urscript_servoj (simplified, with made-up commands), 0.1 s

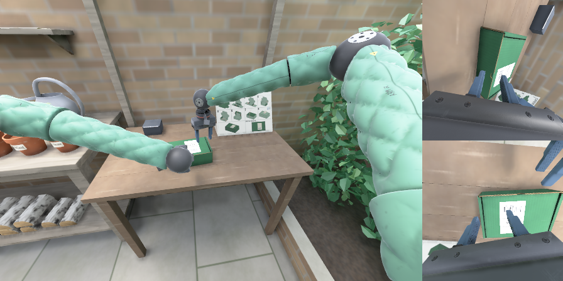R joints 115 28 -122 100 -71 67 45, 789 -73 953, 0 0 -100, -29 96 0, 59. L joints 104 31 -119 130 -146 78 25, 693 31 912, 76 -3 -65, 65 4 76, 34. Torso joints 608. Base. Head -9 34. Camera 152 -14 1385, 81 -12 -57, -15 -99 0
right: servoj([2.0006, 0.4878, -2.1307, 1.7421, -1.2404, 1.1778, 0.7869])
right: rq_move(118)
left: servoj([1.8173, 0.5417, -2.0720, 2.2669, -2.5461, 1.3657, 0.4403])
left: rq_move(176)
set_torso([0.608])
set_base([0.000, 0.000, 0.0000])
set_head([-0.1492, 0.5991])

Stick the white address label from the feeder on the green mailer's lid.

right: servoj([2.0229, 0.5483, -2.1141, 1.7364, -1.2282, 1.2278, 0.6064])
right: rq_move(97)
left: servoj([1.9115, 0.6762, -2.0695, 2.2940, -2.3713, 1.2290, 0.2662])
left: rq_move(132)
set_base([0.000, 0.000, -0.0003])
set_head([-0.1477, 0.5996])
